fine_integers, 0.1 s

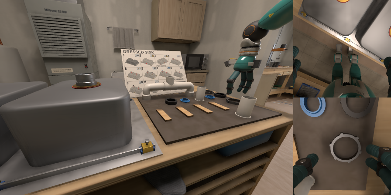R 184 -675 70, 0 1 -100, -43 -90 -1, 74, tips 0 -46 146, 12 44 147, -12 45 147. L 468 71 349, 0 0 -100, 0 -100 0, 126, tips 0 75 145, 12 -74 147, -12 -74 147. Base. Head -46 20. Camera 172 -67 196, 65 -67 -34, -72 -70 0
18415,-67489,7005,-30555,6986,-43,7388,0,-4620,14554,1151,4445,14676,-1152,4511,14705,46811,7130,34930,31377,17,1,12610,0,7513,14545,1151,-7404,14655,-1151,-7404,14655,0,0,0,-8001,3487

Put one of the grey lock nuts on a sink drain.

18117,-67949,5991,-30609,6990,-49,7391,0,-4588,14592,1151,4481,14677,-1152,4547,14705,46827,7149,34907,31378,19,-8,12610,0,7514,14544,1151,-7404,14655,-1152,-7404,14655,0,0,0,-7997,3484
